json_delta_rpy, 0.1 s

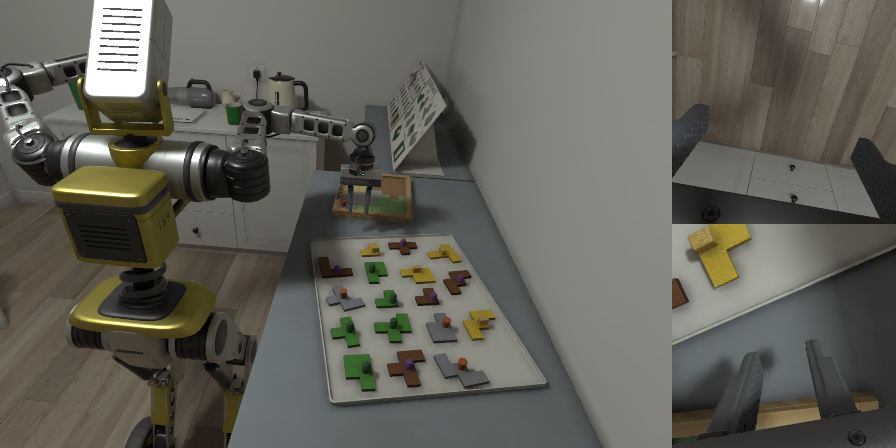R 280 -461 77, -20 -1 -98, -4 100 0, 34. L 469 254 195, 0 0 -100, 0 100 0, 110. Base. Camera -693 -462 644, 84 5 -54, 9 -99 4

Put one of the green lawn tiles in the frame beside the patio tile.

{"right": {"position": {"x": -22.5, "y": -7.1, "z": 0.0}, "rotation": {"roll": 0.3, "pitch": -1.2, "yaw": 4.5}}}
